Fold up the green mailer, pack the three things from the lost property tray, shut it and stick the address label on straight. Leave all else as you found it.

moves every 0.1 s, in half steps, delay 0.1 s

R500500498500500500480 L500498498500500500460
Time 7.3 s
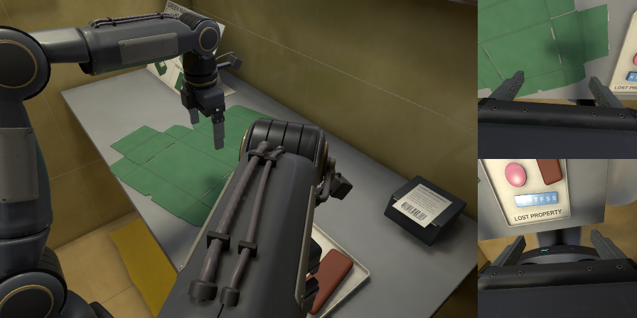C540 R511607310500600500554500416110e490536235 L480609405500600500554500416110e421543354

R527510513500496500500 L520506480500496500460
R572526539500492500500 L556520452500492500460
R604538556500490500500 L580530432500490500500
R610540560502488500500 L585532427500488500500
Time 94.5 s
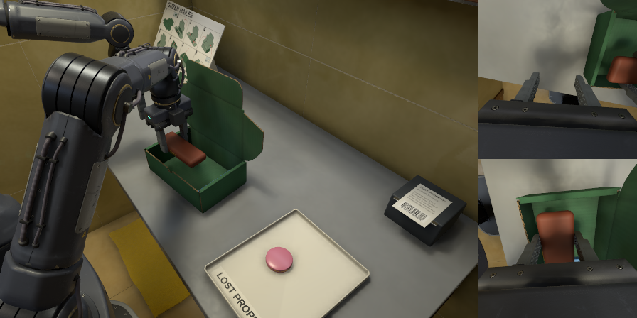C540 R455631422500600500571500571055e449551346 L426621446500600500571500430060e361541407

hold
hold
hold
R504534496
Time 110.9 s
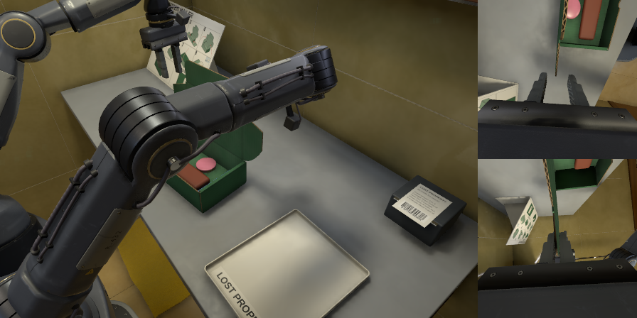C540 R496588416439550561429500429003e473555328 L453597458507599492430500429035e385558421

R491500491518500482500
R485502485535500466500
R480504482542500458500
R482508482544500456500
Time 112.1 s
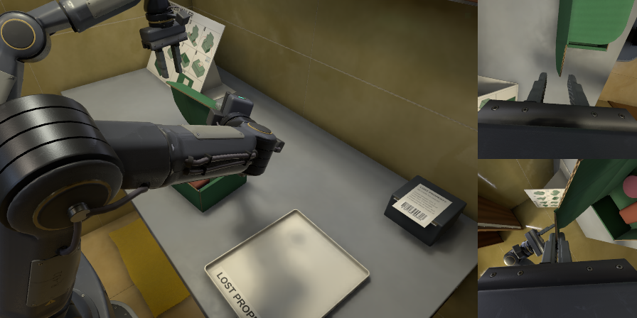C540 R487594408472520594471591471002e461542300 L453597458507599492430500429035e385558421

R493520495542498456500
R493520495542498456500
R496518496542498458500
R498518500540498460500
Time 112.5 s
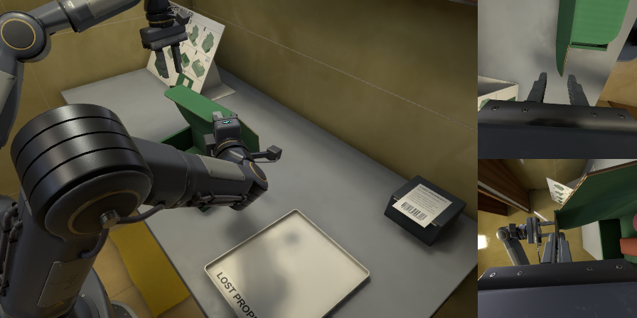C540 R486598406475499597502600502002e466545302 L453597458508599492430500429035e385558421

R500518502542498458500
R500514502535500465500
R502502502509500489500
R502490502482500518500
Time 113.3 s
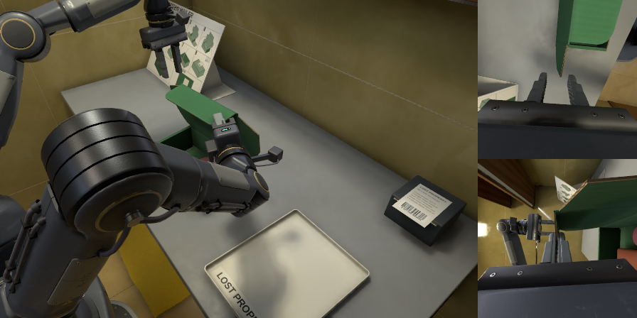C540 R487598407474496597506600506002e470547304 L453597458507599492430500429035e385558421

R504482504467500533500
R507484507467500533500
R507484509467500535500
R507484509465500535500
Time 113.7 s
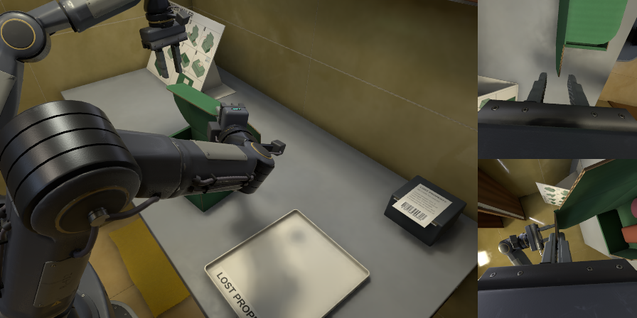C540 R488595408473514595481596481002e464544301 L453597458507599492430500429035e385558421

R507484507465500535500
R507484507469502533500
R504490504480502520500
hold
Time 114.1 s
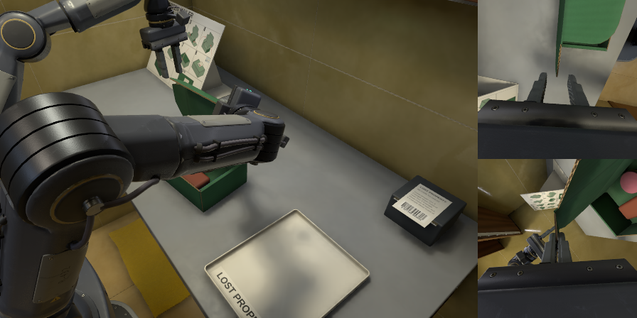C540 R490592410468529590459582459002e462543303 L453597458507599492430500429035e385558421

hold
R498498498
R498498498500500500522
hold
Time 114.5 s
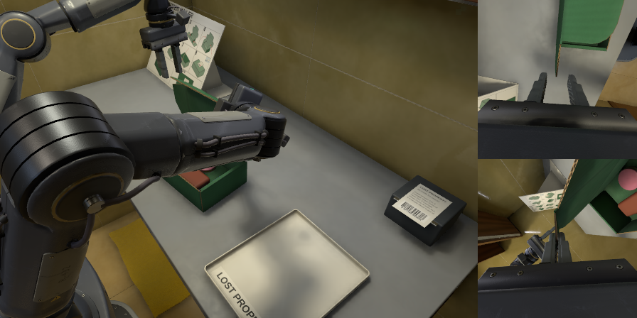C540 R490592410468530590458581458002e462543303 L453597458507599492430500429035e385558421

hold
hold
hold
hold
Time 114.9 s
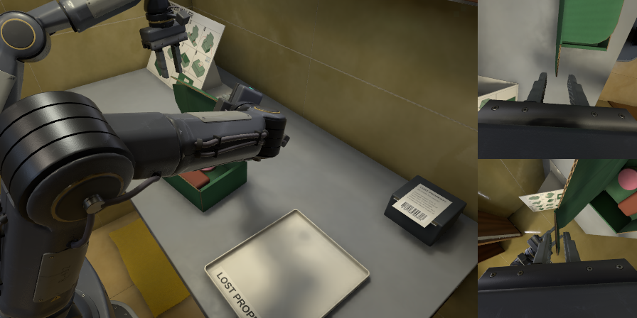C540 R490592410468530590458581458024e462543303 L453597458507599492430500429035e385558421

R501496492500500500516
R516482460498500502500
R529470429496498502496
R532474433491490493500
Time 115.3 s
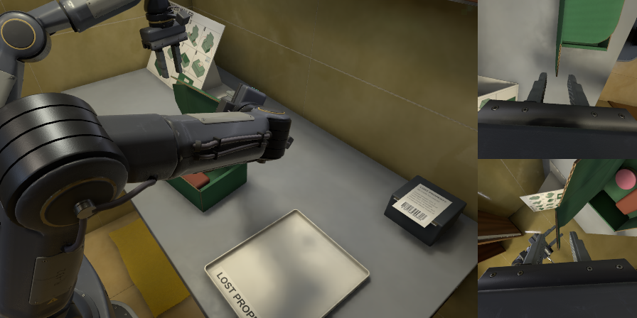C540 R493590405467530590457580457040e461542301 L453597458507599492430500429035e385558421

R524486459486480481500
R520496478481470470500
R517500484478464462500
R515500487478462458500
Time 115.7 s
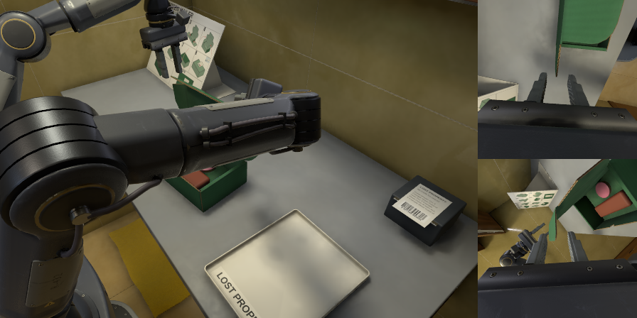C540 R498587396460546579479579443034e462542301 L453597458507599492430500429035e385558421

R515500489476460458500
R519502488476460458500
R519504490476462460500
R519504490478462460500
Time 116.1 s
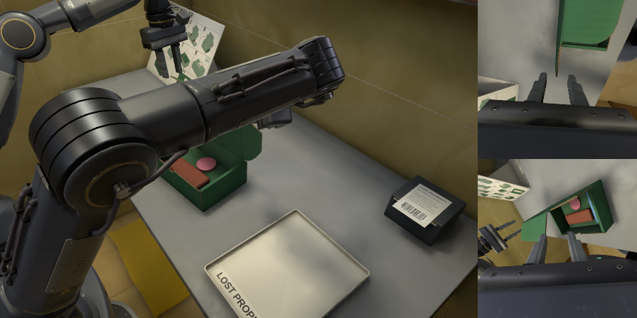C540 R502588394458571557520568430034e466545309 L453597458508599492430500429035e385558421

R519504492478460458500
R518506496478462460500e500516560
R516506498478460460500e496514559
R510506501489454469500
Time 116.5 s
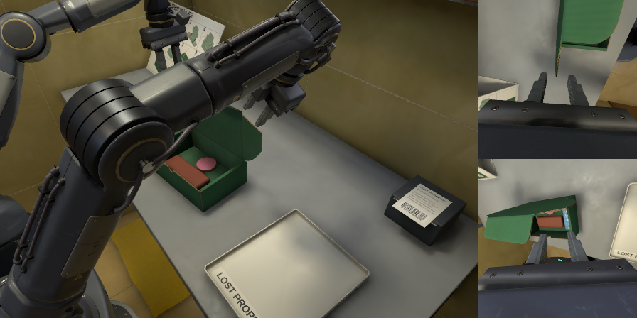C540 R507589393469589533558545432034e467548320 L453597458507599492430500429035e385558421

R508504501500446478500
R506506501504442482500
R504506504504442483500
R503508506504440483500
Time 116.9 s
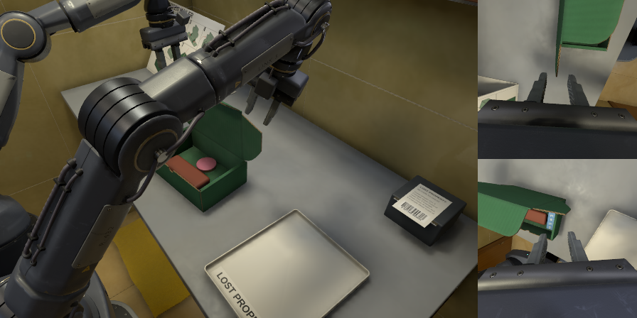C540 R509590393475595520586531461034e468551327 L453597458507599492430500429035e385558421

R503510508504440483500
R503510508504440483500
R503508508504442483500
R503510510504440483500
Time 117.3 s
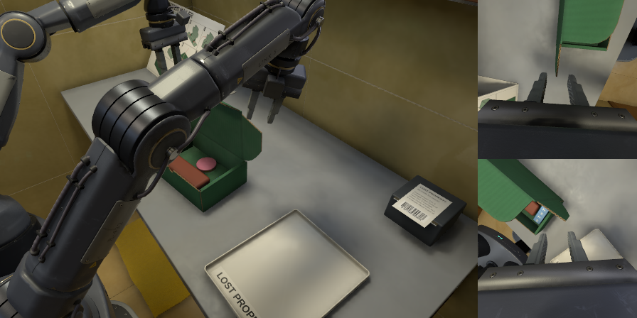C540 R510593395479597513598521503034e470554331 L453597458507599492430500429035e385558421

R501510512504442483500
R501512512504442483500
R501512512504440483500
R503510512504442483500
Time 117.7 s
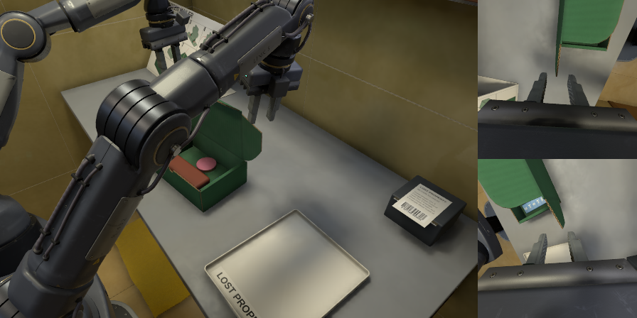C540 R511595398486599508589509545034e470555334 L453597458508599492430500429035e385558421

R503510512504446483500
R501506506503466490500
hold
hold
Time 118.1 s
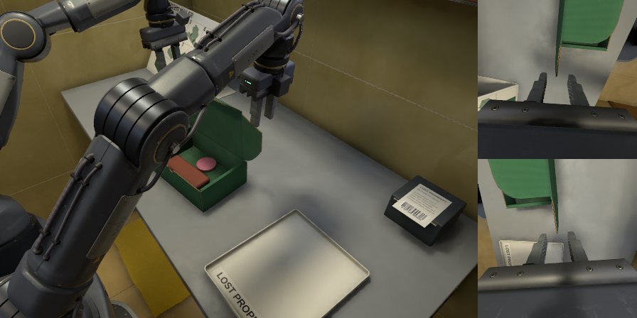C540 R512597400492599507571500570034e469555335 L453597458508599492430500429035e385558421

hold
R498538504500500500492 L506538501502502500491
R497572508500500500466 L514572503502502500466
R497560506 L510560501500502500500
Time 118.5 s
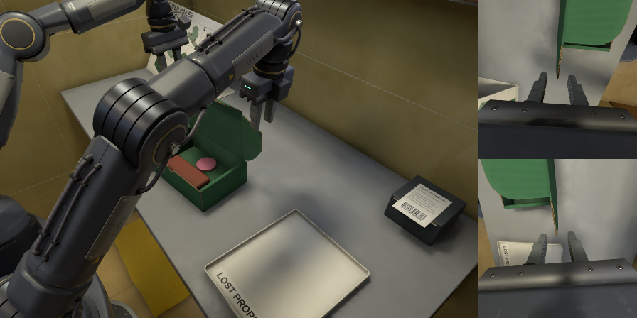C540 R511603401492599507571500570034e469555335 L454602459507599493429500430035e384558421

R498520500 L502522500
R498502496 L498502498
R498500496502502500500 L498500496500498500500
R493500495500514500500 L495500492500484500500
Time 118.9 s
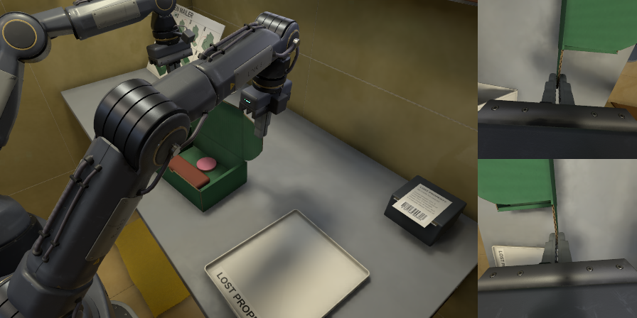C540 R511608401492599507571500570002e470555334 L455608459508599493429500430003e384559423

R487500491500528500500 L491500487500472500500
R485500487500536500500 L488500483500466500500
R483500488500538500500 L488500483500464500500
R481500490500540500500 L490500481500460500500
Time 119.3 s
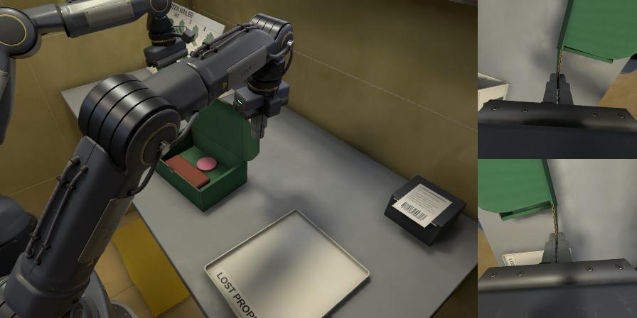C540 R509608400494599509584500555002e467552331 L453608457509599494444500417002e381556421

R479500490500544500500 L490500477500454500500
R477500492500546500500 L490500475498454502500
R475500492498548502500 L492500475498454502500
R475500494498548502500 L494500475500454502500
